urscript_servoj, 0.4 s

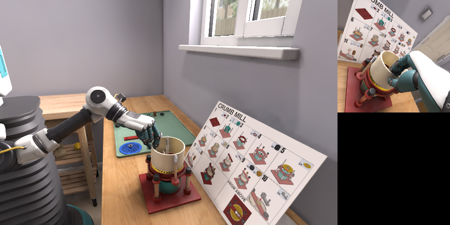R joints 11 32 106 -7 -73 47, 508 -475 173, 26 -21 -94, 72 -61 34, 0, tips 14 39 124, 23 54 125, 6 54 126, -11 43 56, -22 42 51. Torso joints 370. Base. Camera 304 -959 490, 45 82 -36, 88 -48 1
servoj([0.1937, 0.5607, 1.8472, -0.1200, -1.2779, 0.8226])
rq_move(255)
set_thumb([0.014, 0.039, 0.124])
set_index([0.023, 0.054, 0.125])
set_middle([0.006, 0.054, 0.126])
set_ring([-0.011, 0.043, 0.056])
set_little([-0.022, 0.042, 0.051])
set_torso([0.370])
set_base([0.000, 0.000, 0.0000])

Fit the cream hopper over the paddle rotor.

servoj([0.1896, 0.5543, 1.8230, -0.1231, -1.2547, 0.8250])
set_thumb([0.016, 0.054, 0.118])
set_index([0.022, 0.047, 0.123])
set_middle([0.005, 0.045, 0.121])
set_little([-0.021, 0.041, 0.051])
set_base([0.000, 0.000, -0.0001])
